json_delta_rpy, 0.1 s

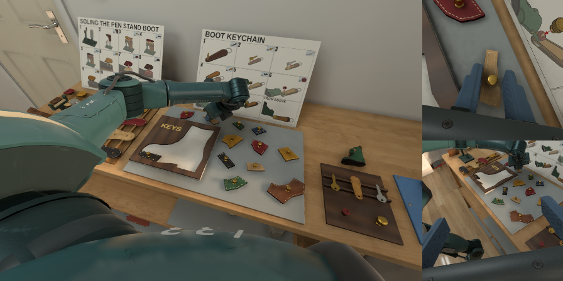R 300 -248 373, 20 91 -36, 98 -20 3, 110. L 576 343 32, 19 55 -82, 94 -34 0, 25. Base. Head 32 47. Camera 97 42 504, 58 36 -73, 53 -85 0

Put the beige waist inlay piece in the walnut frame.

{"left": {"grip": 0.00}}
